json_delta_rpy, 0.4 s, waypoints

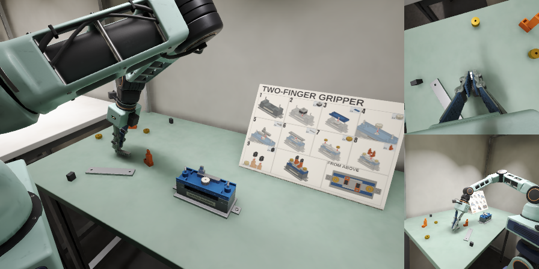R 361 377 46, -15 37 -92, 93 37 0, 7. Base. Camera 123 -346 460, 60 65 -47, 74 -67 1

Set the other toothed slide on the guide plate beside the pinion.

{"arm": {"position": {"x": 11.1, "y": -51.0, "z": 49.6}, "rotation": {"roll": -0.2, "pitch": -0.1, "yaw": -27.6}, "grip": 0.00}}
